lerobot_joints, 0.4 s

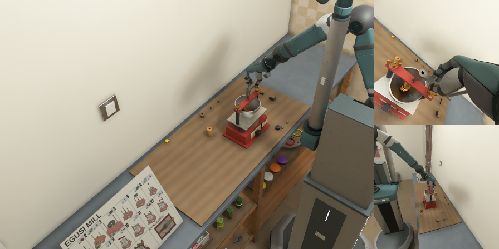R joints -90 19 118 5 0, 42 531 290, 0 1 -100, -1 100 1, 10, tips 16 34 124, 24 59 126, 6 59 125. Torso joints 739. Base. Camera -1073 -190 1378, 48 51 -71, 67 -74 -8
{"j1.pos": -90.4, "j2.pos": 19.0, "j3.pos": 118.0, "j4.pos": 5.4, "j5.pos": -0.1, "grip.pos": 11, "thumb_x.pos": 15.9, "thumb_y.pos": 34.0, "thumb_z.pos": 124.1, "index_x.pos": 24.0, "index_y.pos": 59.2, "index_z.pos": 125.6, "middle_x.pos": 6.0, "middle_y.pos": 59.2, "middle_z.pos": 125.0, "t1.pos": 738.7, "forward.pos": 0.0, "left.pos": 0.0, "turn_left.pos": 0.0}

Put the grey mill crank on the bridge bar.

{"j1.pos": -90.3, "j2.pos": 20.1, "j3.pos": 118.5, "j4.pos": 3.9, "j5.pos": -0.2, "grip.pos": 0, "thumb_x.pos": 19.7, "thumb_y.pos": 59.1, "thumb_z.pos": 114.0, "index_x.pos": 21.9, "index_y.pos": 46.2, "index_z.pos": 120.7, "middle_x.pos": 5.4, "middle_y.pos": 47.9, "middle_z.pos": 119.5, "t1.pos": 738.7, "forward.pos": 0.1, "left.pos": 0.0, "turn_left.pos": 0.0}
